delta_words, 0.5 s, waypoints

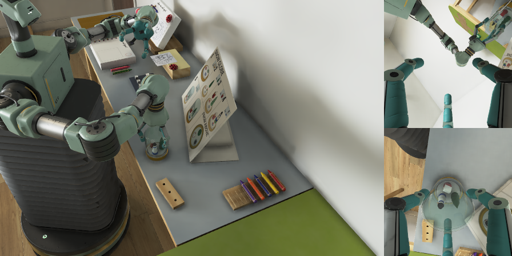R -111 872 891, -3 100 2, 98 3 20, 82, tips 0 -49 146, 43 24 146, -43 24 146. L -195 634 1179, -8 -1 -100, 34 94 -3, 106, tips 0 61 146, 52 -30 147, -52 -30 146. Base. Camera 959, 2 68 74, 100 -3 0

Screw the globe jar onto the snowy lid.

R down 8 near 2 cw 26 close 15t500523495i462484488m538484488 L right 1 tipaway 0 open 1t500501500i500500500m500500500 B500500500
